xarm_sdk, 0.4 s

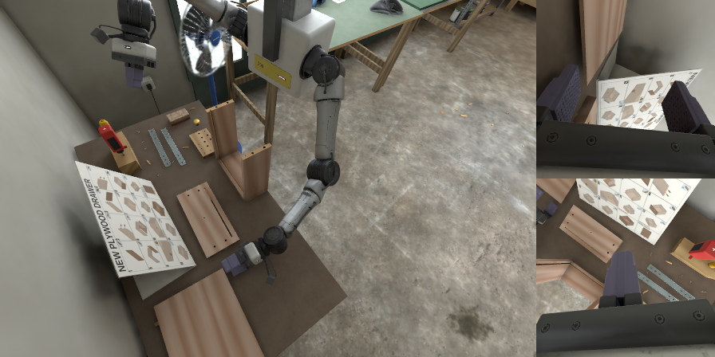R 622 -58 1239, 56 31 -77, 48 -87 0, 0. L 743 419 847, 94 -30 -17, 16 -5 99, 94. Base. Camera 824 602 1700, -42 -33 -85, -67 74 5
right.set_servo_cartesian([621.9, -58.0, 1238.7, -179.8, -40.0, 28.8])
right.set_gripper_position(0)
left.set_servo_cartesian([742.9, 419.3, 846.6, 99.9, -0.1, 72.3])
left.set_gripper_position(850)
base.move(0.0, 0.0, 0.0)

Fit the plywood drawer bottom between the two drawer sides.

right.set_servo_cartesian([621.9, -57.9, 1238.8, -179.8, -40.0, 28.8])
right.set_gripper_position(4)
left.set_servo_cartesian([743.8, 420.6, 847.6, 99.9, -0.1, 72.3])
